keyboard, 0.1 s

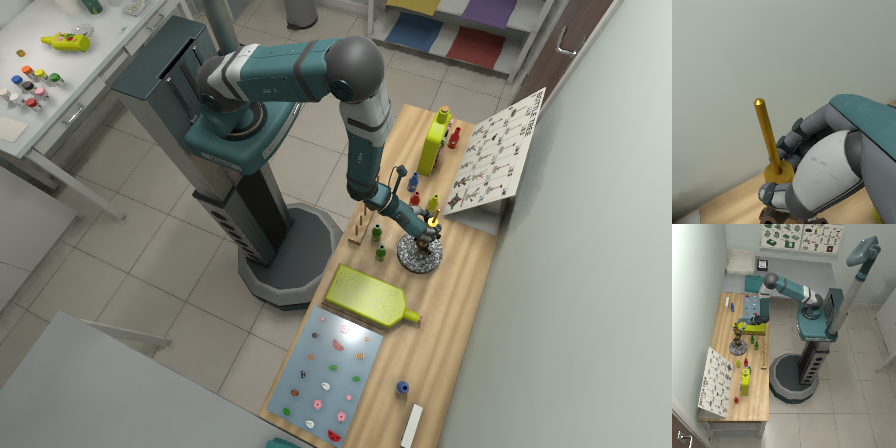R 216 904 394, 72 64 26, 32 2 -95, 21, tips 14 28 124, 22 62 125, 4 65 125. Base. Camera 1163, -5 91 40, 100 6 0

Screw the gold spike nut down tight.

> d1 r1 k1 q2 j4 x13 thumb -2 -6 2 index 0 2 1 middle 0 1 1
